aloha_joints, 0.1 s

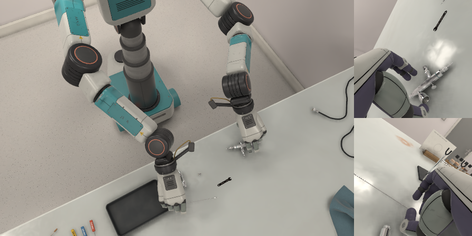R joints 98 16 -121 47 67 -38 74, 813 -162 912, 23 4 -97, 94 -27 21, 4, tips 17 30 103, 18 63 105, 7 36 87, -8 31 78, -18 32 70. L joints 74 20 -58 67 34 -75 22, 733 132 933, 5 24 -97, -98 20 0, 55, tips 15 -13 122, 23 -83 123, 6 -83 123, -8 -31 78, -18 -32 70. Torso joints 369. Camera 1019 -266 1928, -42 20 -89, 45 89 -1
[1.291, 0.350, -1.013, 1.163, 0.602, -1.308, 0.384, 0.59, 0.015, -0.013, 0.122, 0.023, -0.083, 0.123, 0.006, -0.083, 0.123, -0.008, -0.031, 0.078, -0.018, -0.032, 0.070, 1.707, 0.273, -2.114, 0.819, 1.163, -0.660, 1.284, 0.05, 0.017, 0.030, 0.103, 0.018, 0.063, 0.105, 0.007, 0.036, 0.087, -0.008, 0.031, 0.078, -0.018, 0.032, 0.070, 0.369]

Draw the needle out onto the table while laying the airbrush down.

[1.308, 0.379, -0.994, 1.230, 0.610, -1.350, 0.388, 0.60, 0.015, -0.012, 0.122, 0.023, -0.083, 0.123, 0.006, -0.082, 0.123, -0.008, -0.031, 0.077, -0.018, -0.032, 0.070, 1.764, 0.312, -2.108, 0.909, 1.131, -0.699, 1.320, 0.04, 0.017, 0.032, 0.104, 0.018, 0.063, 0.104, 0.006, 0.036, 0.087, -0.008, 0.031, 0.078, -0.018, 0.033, 0.071, 0.369]
